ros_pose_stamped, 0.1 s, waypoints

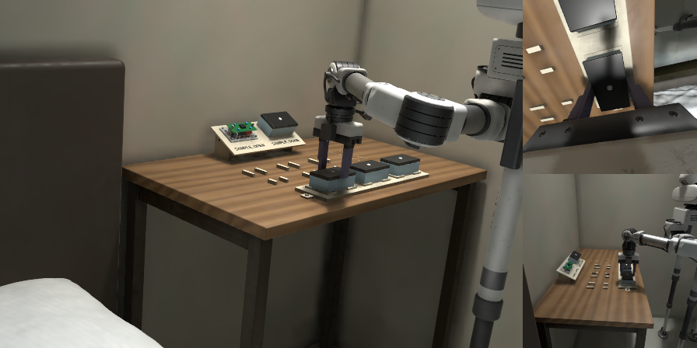R 534 197 55, 0 0 -100, -100 1 0, 58. Base. Camera -472 1489 480, 67 -70 -27, -70 -71 9
pose: {position: {x: 0.5338, y: 0.1969, z: 0.0553}, orientation: {x: 0.705, y: -0.709, z: -0.002, w: 0.001}}
gripper: {position: 0.0580}
base: {forward: 0.0000, left: 0.0000, turn_left: 0.000}

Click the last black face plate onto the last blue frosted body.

pose: {position: {x: 0.5337, y: 0.1969, z: 0.0532}, orientation: {x: 0.705, y: -0.709, z: -0.003, w: 0.002}}
gripper: {position: 0.0980}
